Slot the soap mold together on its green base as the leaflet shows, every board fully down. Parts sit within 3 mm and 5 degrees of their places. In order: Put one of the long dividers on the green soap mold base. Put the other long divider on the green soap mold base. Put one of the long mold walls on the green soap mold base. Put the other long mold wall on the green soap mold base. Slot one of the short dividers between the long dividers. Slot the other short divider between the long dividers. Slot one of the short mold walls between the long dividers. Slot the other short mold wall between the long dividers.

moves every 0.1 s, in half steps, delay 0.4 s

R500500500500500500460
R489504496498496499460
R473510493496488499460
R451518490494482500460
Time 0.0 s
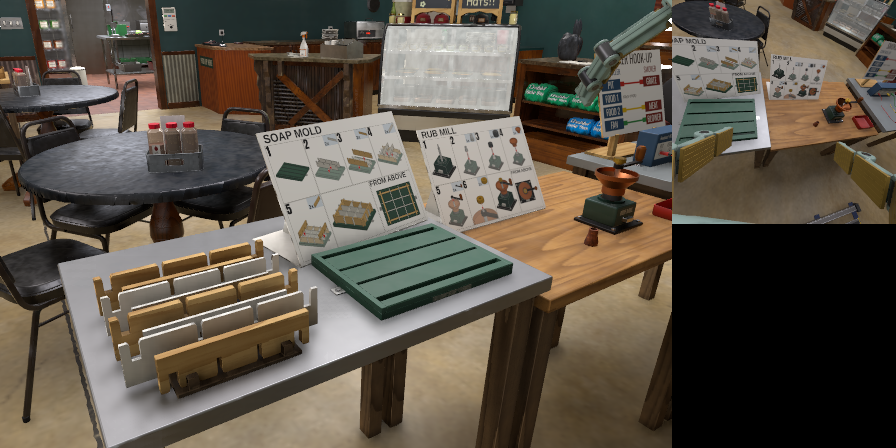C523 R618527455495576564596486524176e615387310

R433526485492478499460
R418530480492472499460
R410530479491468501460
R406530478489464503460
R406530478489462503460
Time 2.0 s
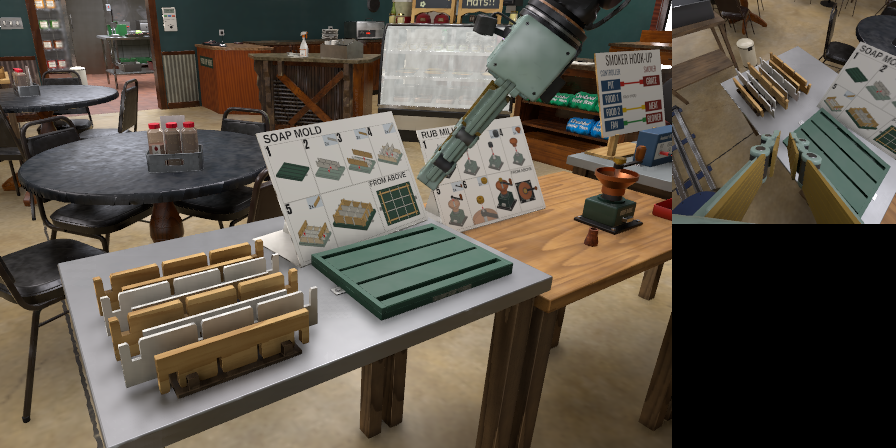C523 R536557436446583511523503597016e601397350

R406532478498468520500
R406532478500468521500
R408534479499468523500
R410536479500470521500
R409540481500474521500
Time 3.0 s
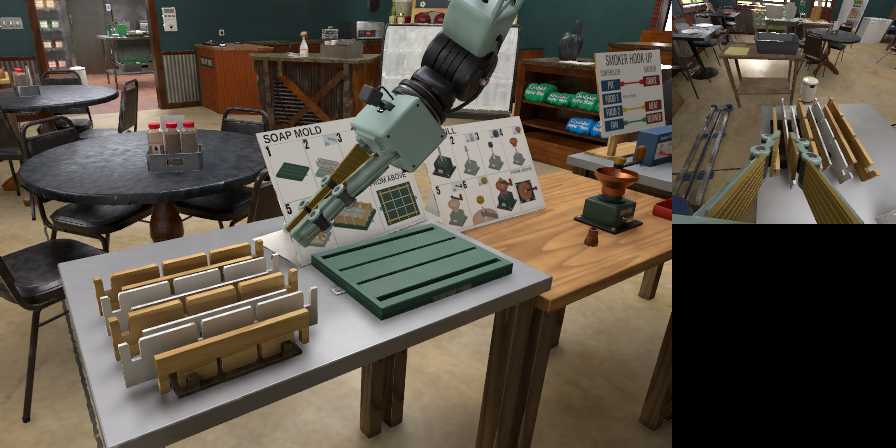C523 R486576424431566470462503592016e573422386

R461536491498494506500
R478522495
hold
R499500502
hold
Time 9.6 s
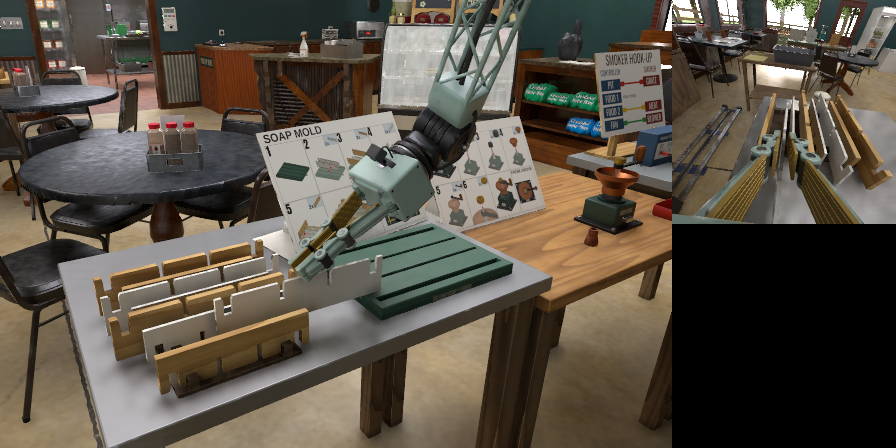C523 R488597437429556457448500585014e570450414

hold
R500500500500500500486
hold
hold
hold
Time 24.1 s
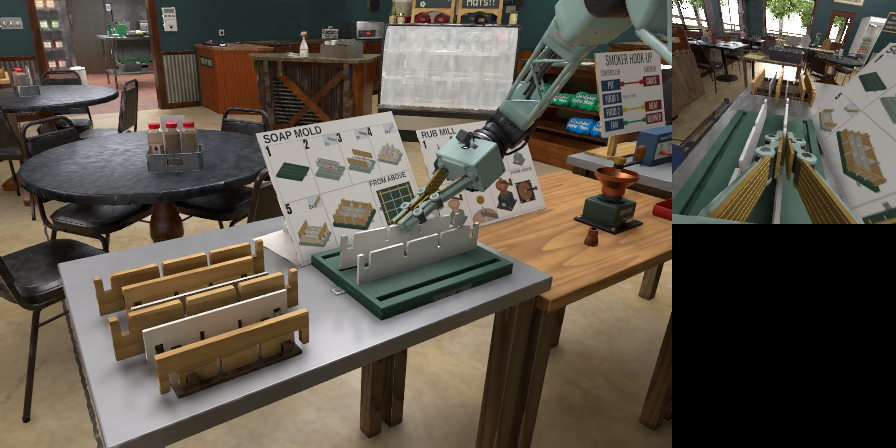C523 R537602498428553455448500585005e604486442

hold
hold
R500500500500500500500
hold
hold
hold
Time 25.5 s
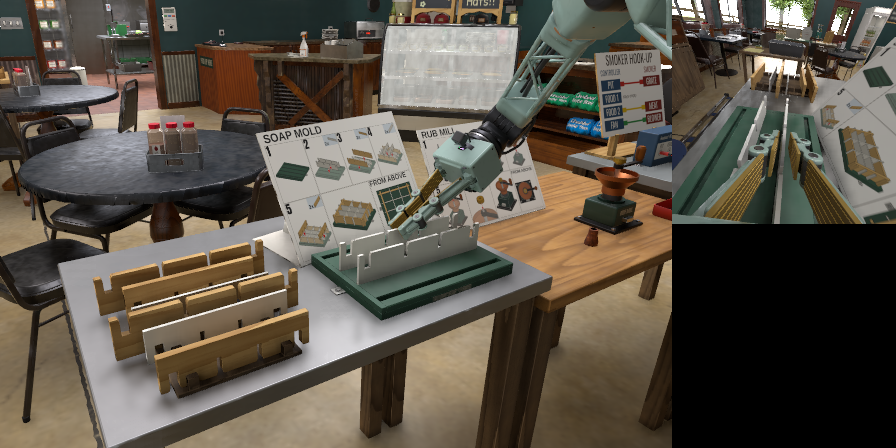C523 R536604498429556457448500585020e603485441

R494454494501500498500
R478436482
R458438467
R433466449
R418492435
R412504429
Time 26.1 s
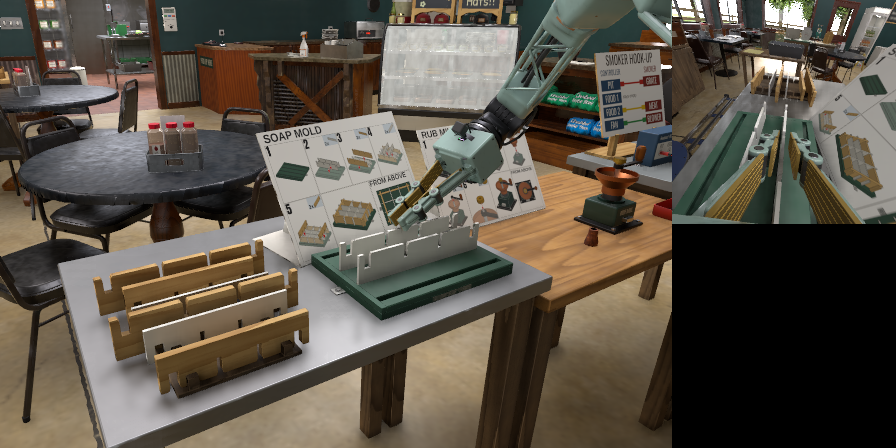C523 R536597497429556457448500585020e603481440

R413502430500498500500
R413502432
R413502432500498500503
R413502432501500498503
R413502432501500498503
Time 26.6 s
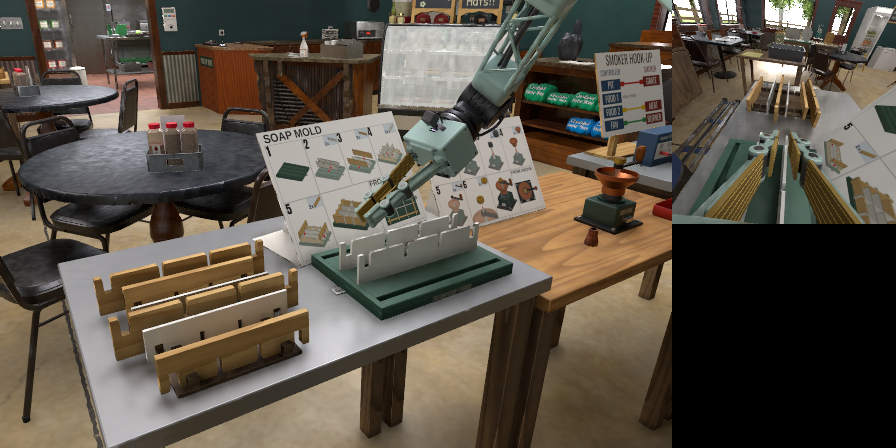C523 R516591481430557457448500585020e592467431

R412502429500500500503
R411504431
R413502432
R413500432
R413502430500498500500
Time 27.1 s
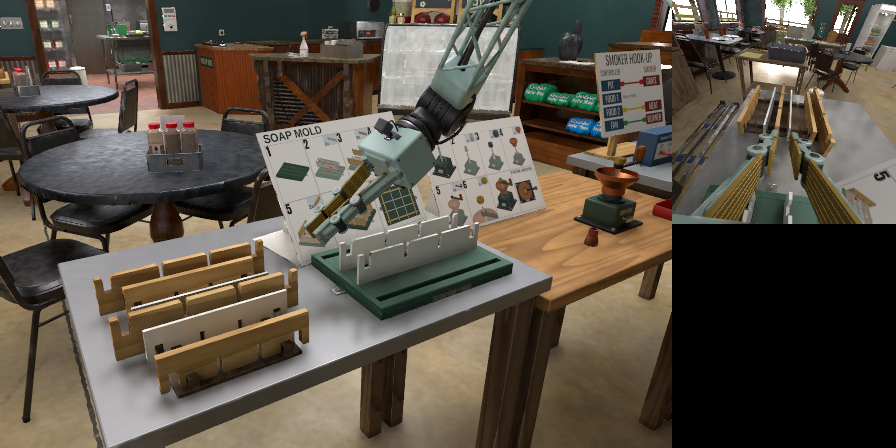C523 R492592463430557457447500585023e576459422

R413504432
R415510437500500500500
R426514444
R446516459
R466512476
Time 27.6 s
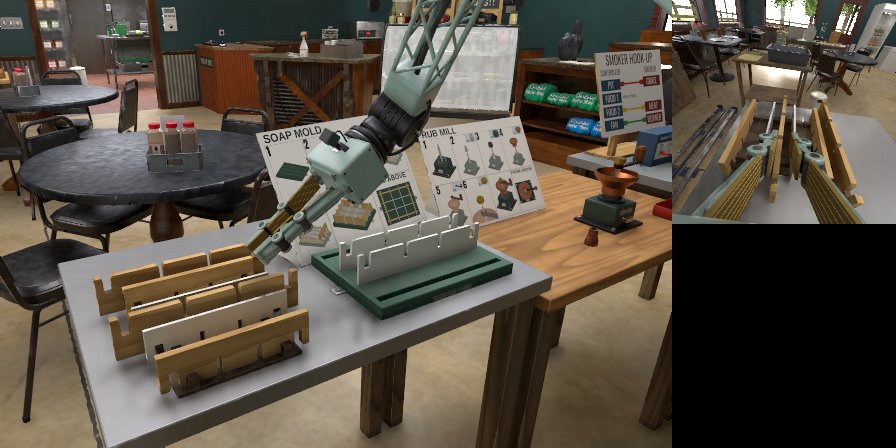C523 R468593444431557456447500585023e560454413

R485506493
hold
hold
R500500500
hold
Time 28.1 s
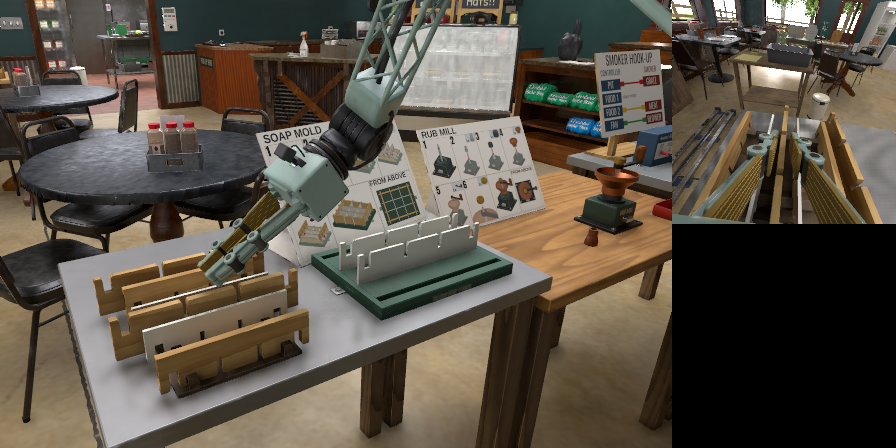C523 R452596433431558456447500585023e547454407

R497512497
R493528496
R487538494
R488536492
R492526493
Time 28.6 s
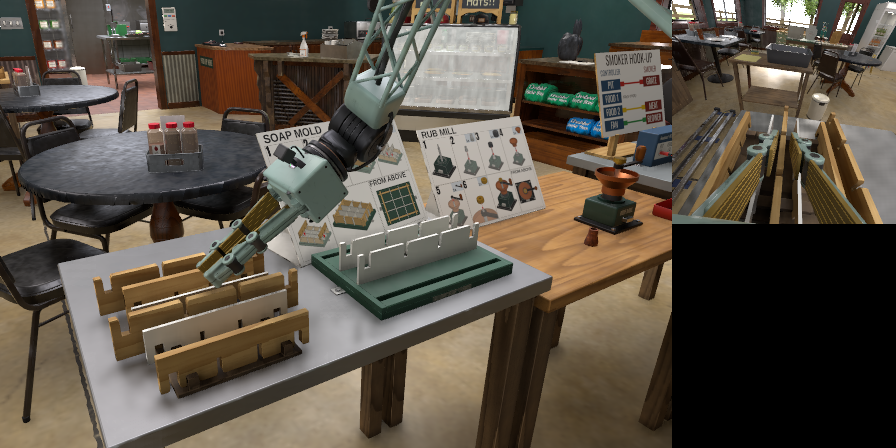C523 R452596433431557457447500585023e547454407

R497518497
R500510500
hold
hold
R500500500501500498477
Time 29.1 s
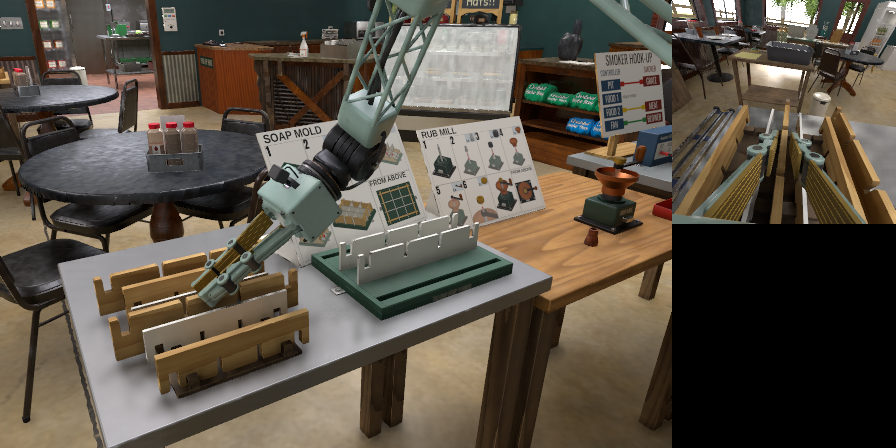C523 R449605431431557456447500585023e544460409

R500500500
hold
hold
hold
hold
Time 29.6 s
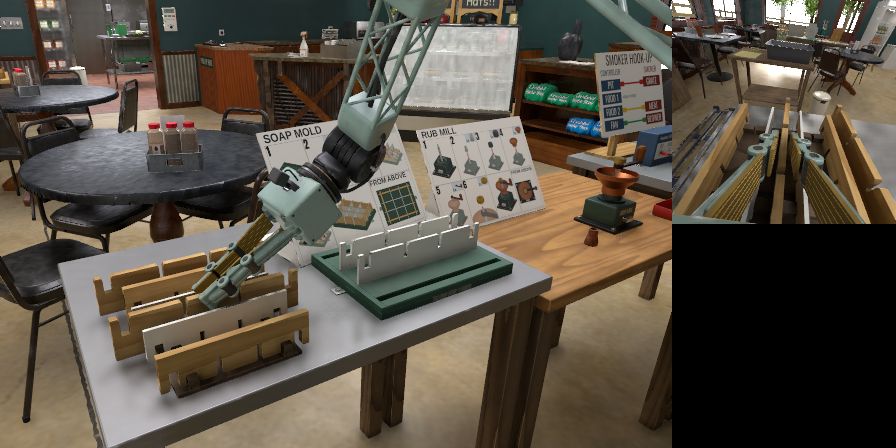C523 R450606431431558457447500585017e543461409

R500492500
R500470500
R505444504
R516420509
R532412519
R554418528
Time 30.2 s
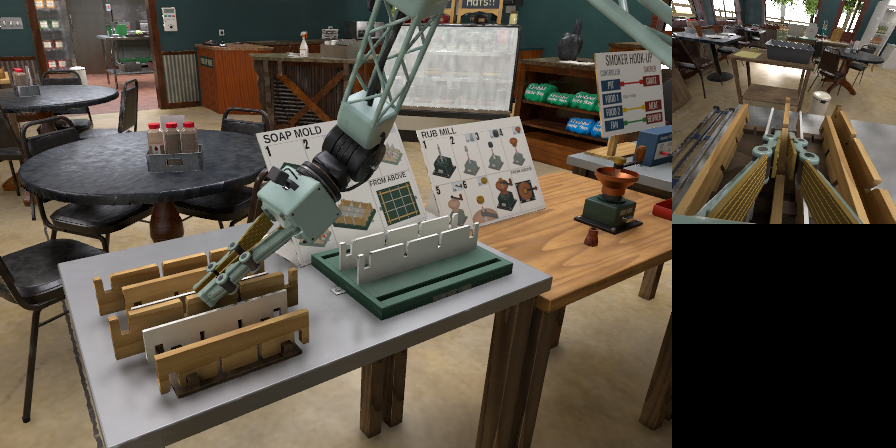C523 R449604431431558457447500585011e543460409

R572440536
R589468537
R599490538
R605498538
R605500538
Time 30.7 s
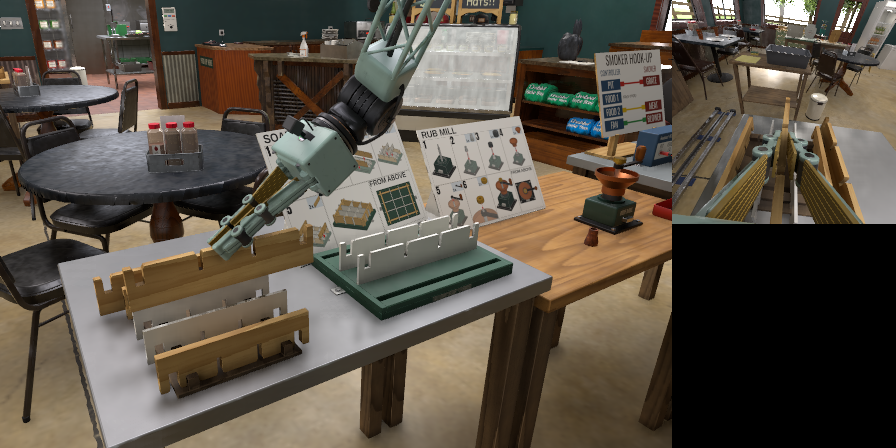C523 R458584436431559458448500585011e552447403

R603502538
R603504538
R605502538
R605502538
R603502538
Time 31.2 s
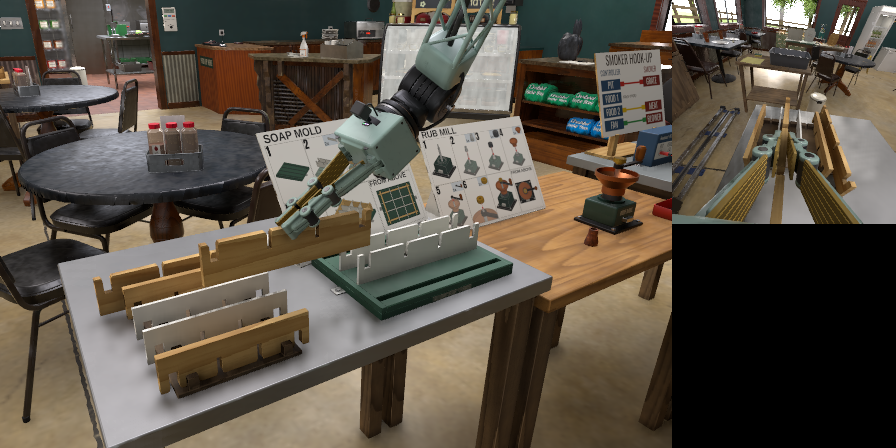C523 R485581446430558457448499585011e569444408

R603504538
R603502538
R603502538
R603502538
R603504538
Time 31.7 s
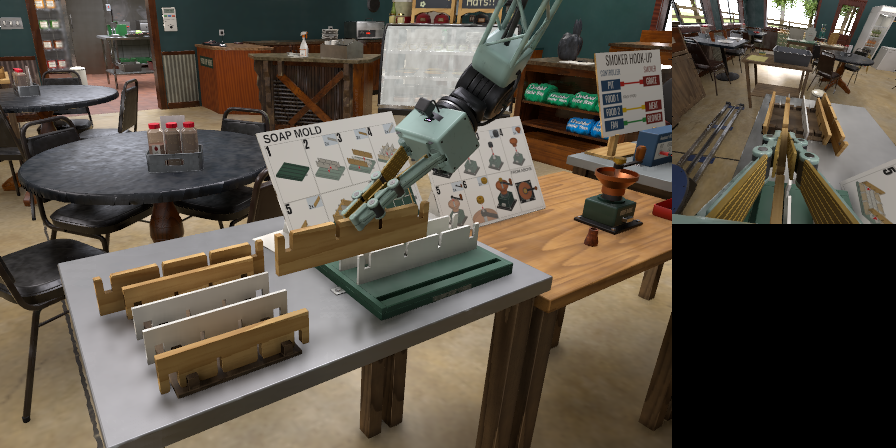C523 R513581456430558457447500585011e587444414

R603510538
R592524534497500501500
R567552526496500505500
R541570516496500505500
R517568506496500505500
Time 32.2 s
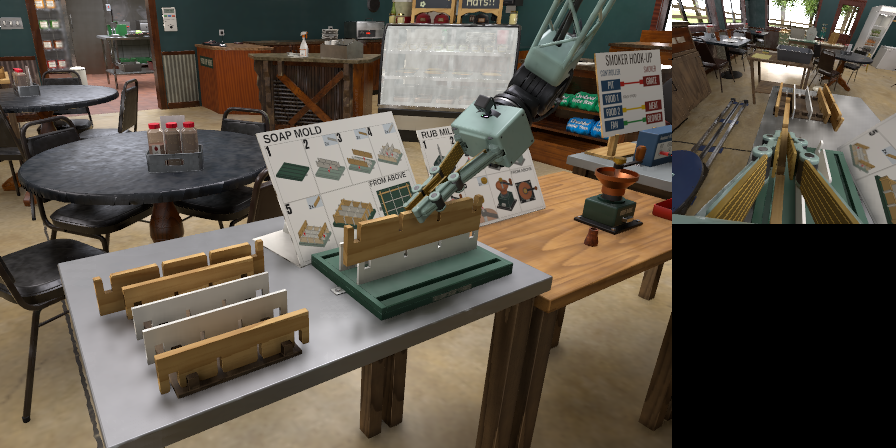C523 R541581466431558457447500585011e604447419

R506546500
R500520500
R500502500503500499500
hold
R500500500
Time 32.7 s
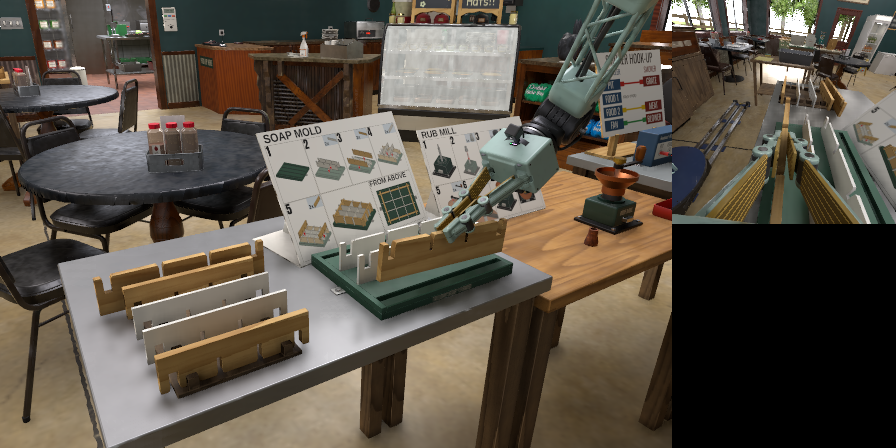C523 R554595470428553455447501585011e614461429

R500502500
R498508499
R498512499
R498514499
R502514501
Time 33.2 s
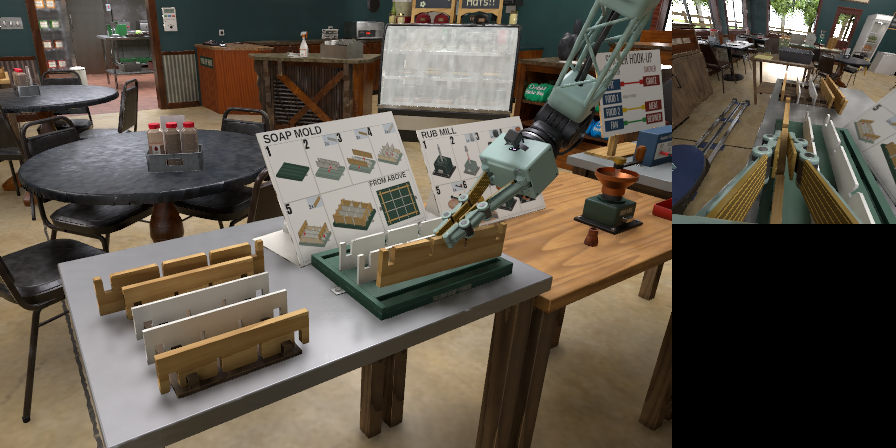C523 R554597470428554455447500585011e614462430

R504514501
R504512501
R502512501
R502510501501500498500
R500508500501500496500
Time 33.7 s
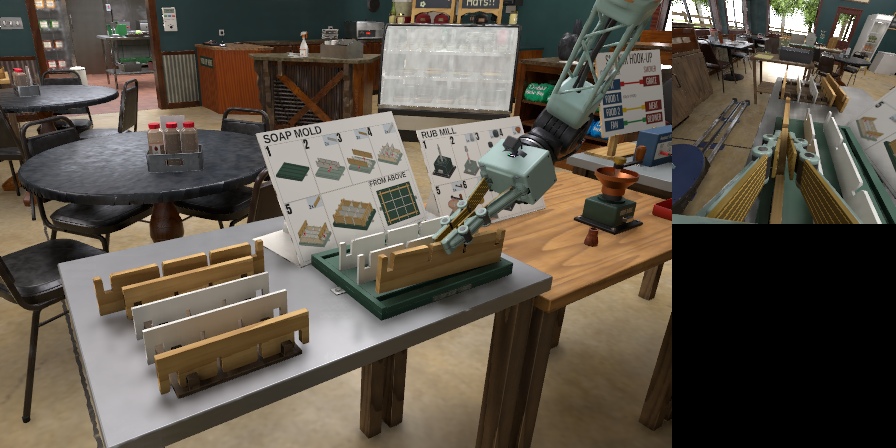C523 R554600470428553455447500585011e614464431

R496508499504500495500
R497510497504500495500
R497508497504500495500
R498506499
hold
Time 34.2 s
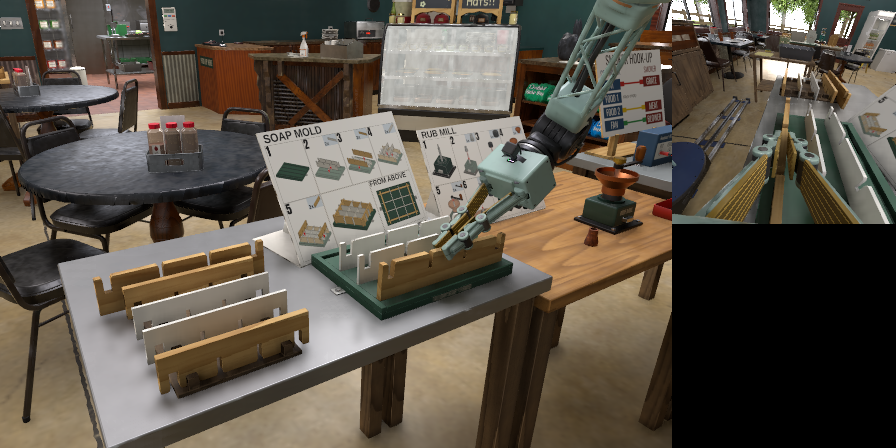C523 R554603470429555456447500585011e614466432

R500504500
hold
hold
R500500500500500500500
hold
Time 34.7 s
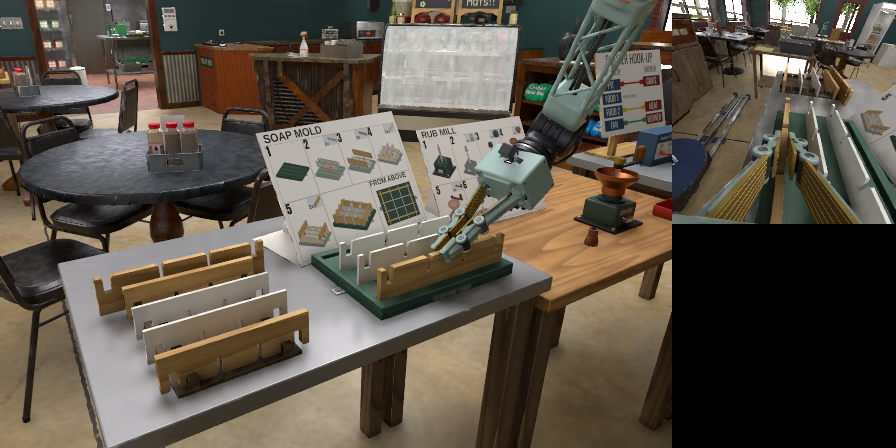C523 R554604470431557457447500585011e613464431

hold
hold
R500500500500500500515
hold
hold
hold
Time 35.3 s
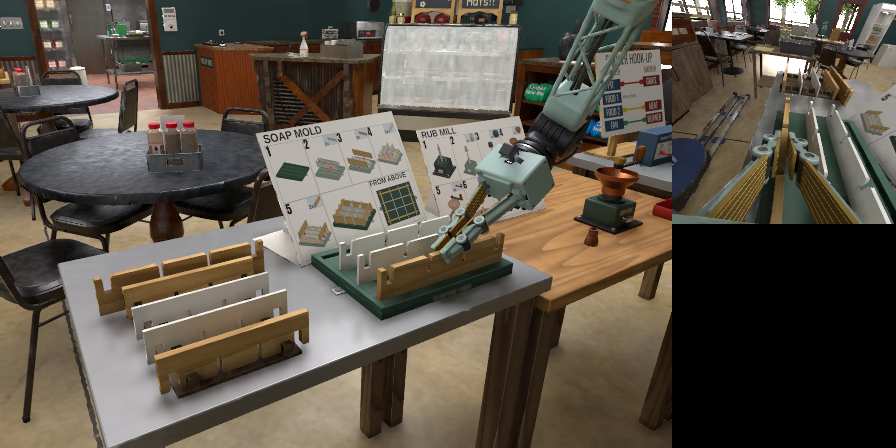C523 R554604470430557457447500585011e613464431

hold
R500490500
R500474500
R489450501501500498500
R475432500
R446442497498498499500
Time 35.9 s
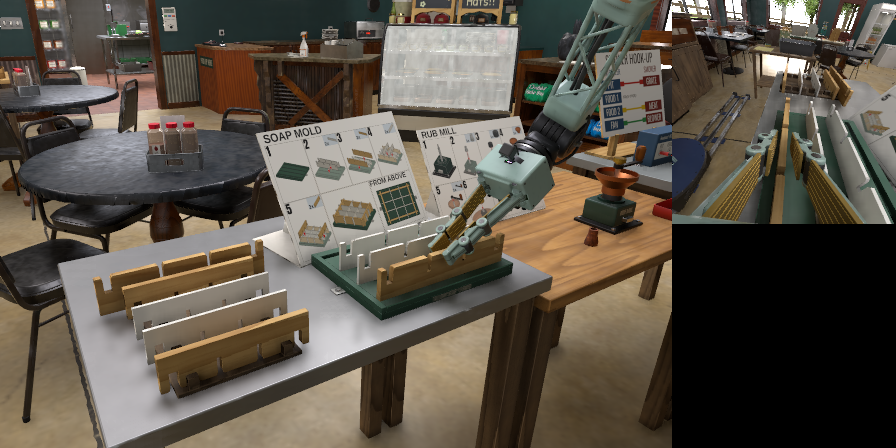C523 R554604470430557457447500585026e613464431

R417472496
R396498498
R392502496499500504500
R394504497
R394504497
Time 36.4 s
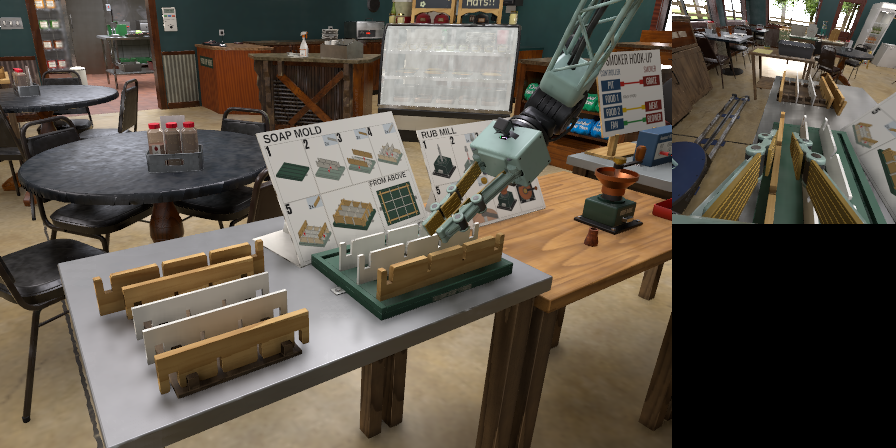C523 R548591470431558457447500585026e609456426

R392504496
R393504499501504504496
R393504499
R394502497
R392504496
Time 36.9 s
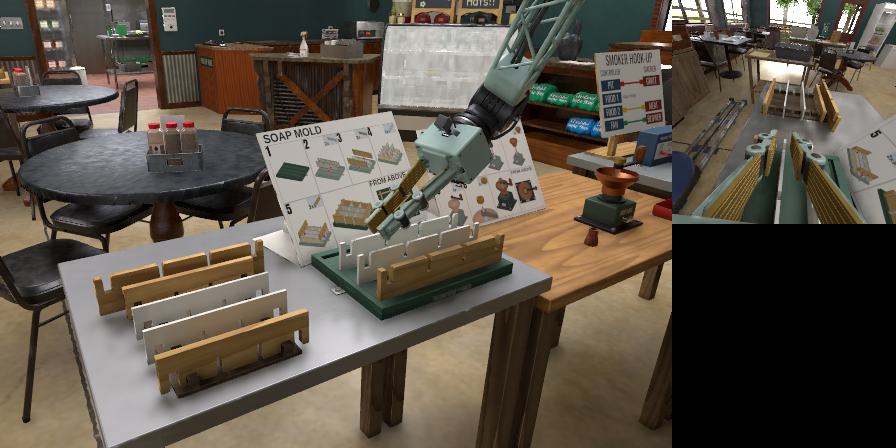C523 R520591469432558455446501584026e591458426

R391504498
R394504497499504504500
R394502497
R393504499
R392504496
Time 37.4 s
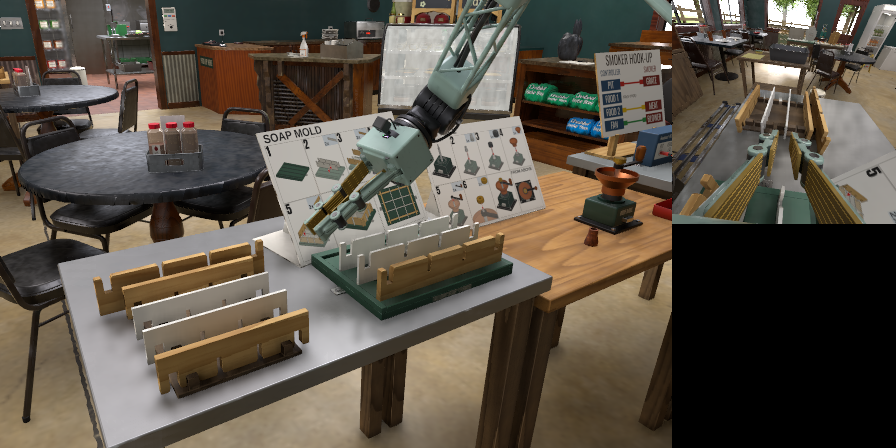C523 R491592469431557455446501584022e574463424

R392504496501504504500
R392504496
R397506494
R403514489501504504500
R420518487
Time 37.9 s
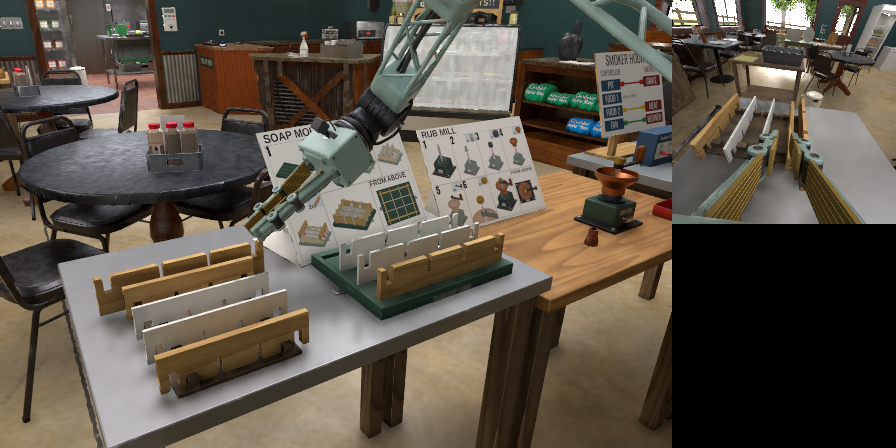C523 R462592468431556454446501584022e557470423

R444518484
R472510489
R489504496
hold
hold
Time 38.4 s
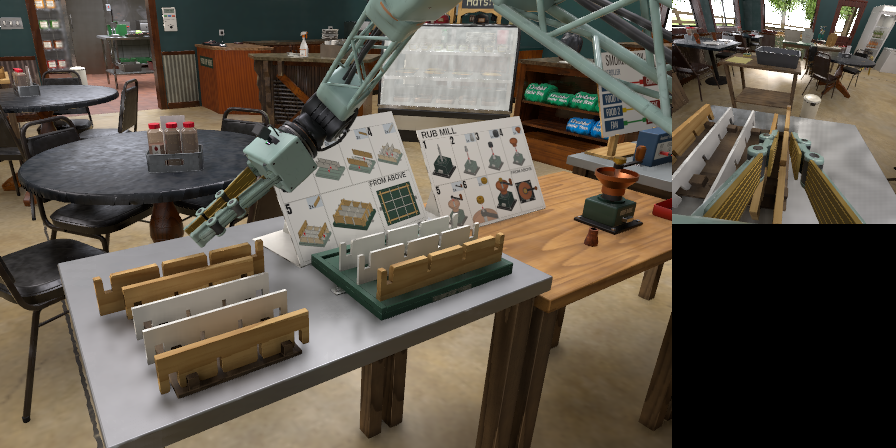C523 R436595466431556454446501584022e542479421

R497518497
R494532494
R488540492
R490532492
R493526496
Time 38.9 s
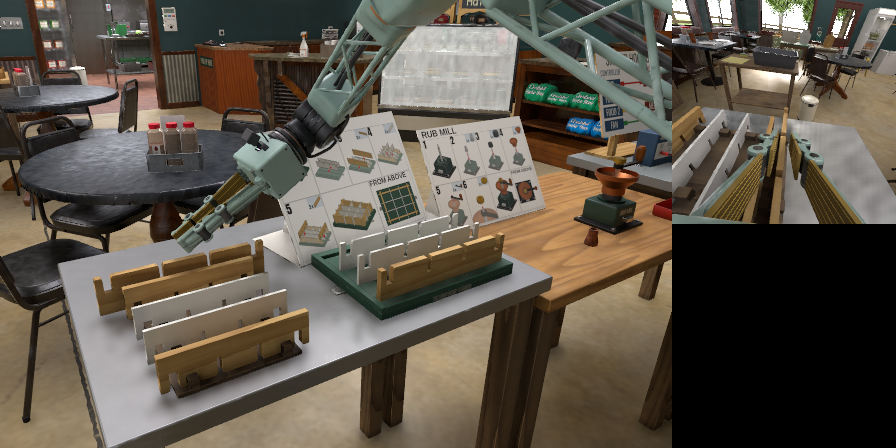C523 R432596464429555455447500585022e540480420

R498518499
hold
hold
R500500500500500500478
hold
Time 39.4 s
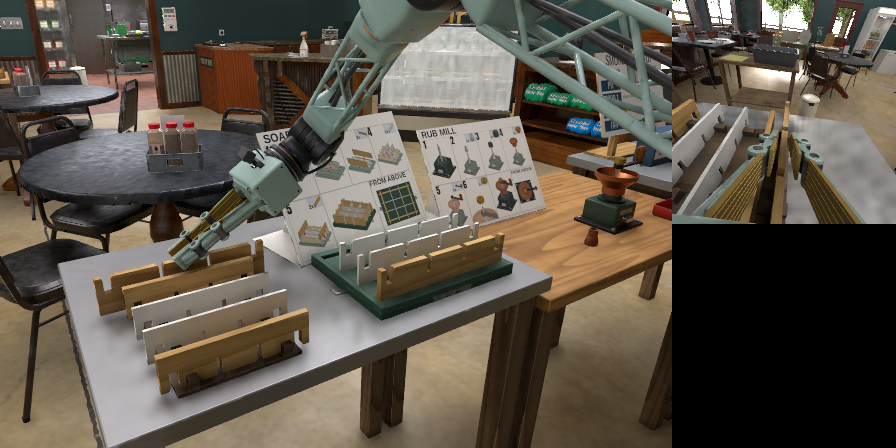C523 R430605463429554455447500585022e537485421

hold
hold
hold
hold
R500496500
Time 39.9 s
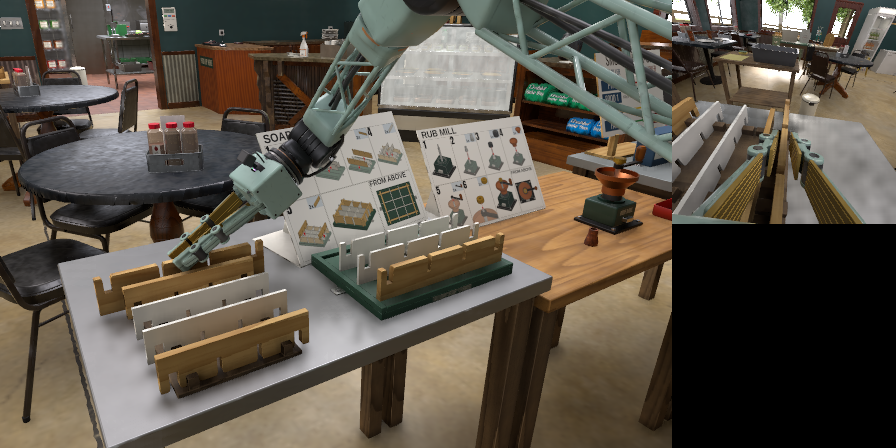C523 R430606463429554455447500585022e537486421

R500478500
R502454501
R511428506
R525412514
R546414527
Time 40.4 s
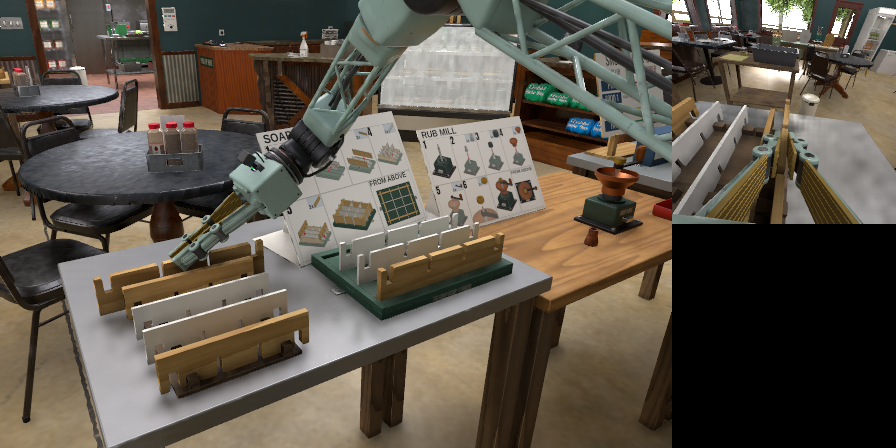C523 R430605463429554455447500585011e537486421

R564428537
R580458545
R591482549
R595496550
R598500549
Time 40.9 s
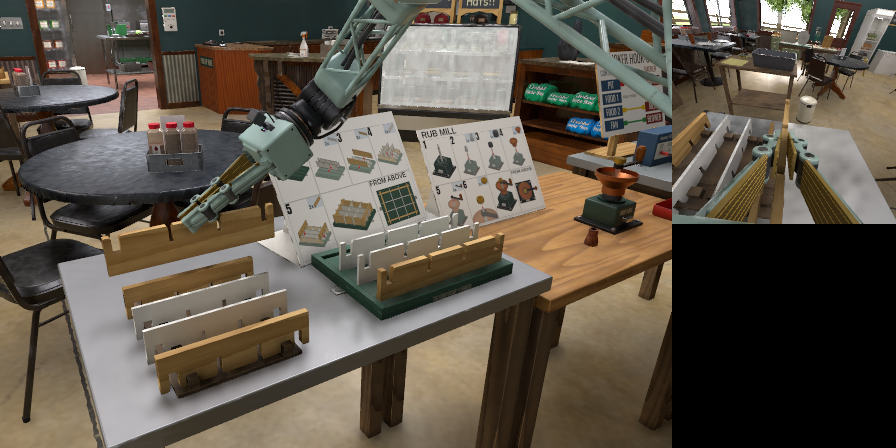C523 R437585467429555457448500585011e543474418

R597500551
R597500551
R596502548
R596502548
R596502548
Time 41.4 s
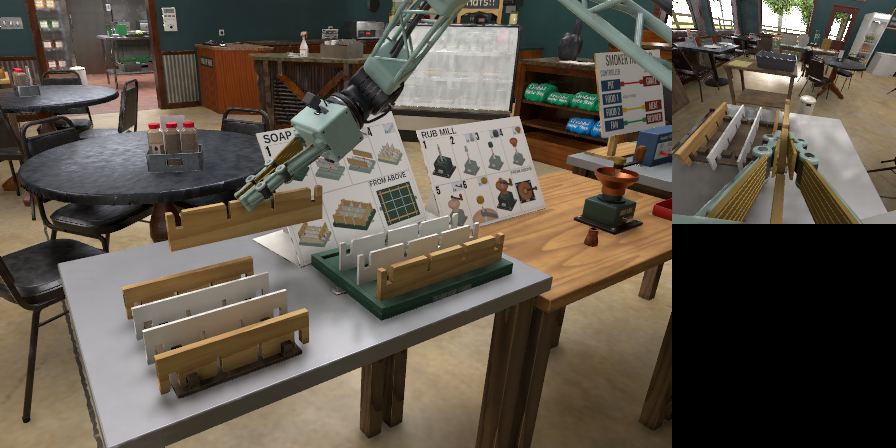C523 R462582480428554456448500585011e558471424

R598502549
R597502551
R595500550
R596500548
R596502548
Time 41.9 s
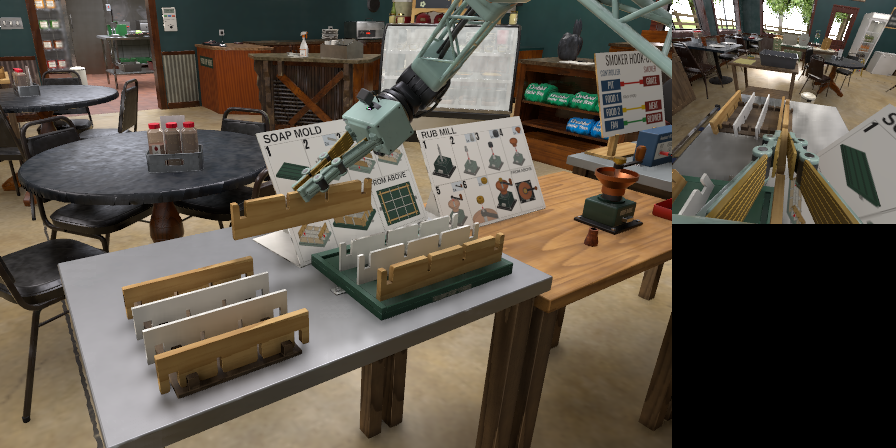C523 R488582492429554456447500585011e574474431

R594508547
R588518546499500502500
R569544535497500503500
R543566522496500507500
R518568510496500507500
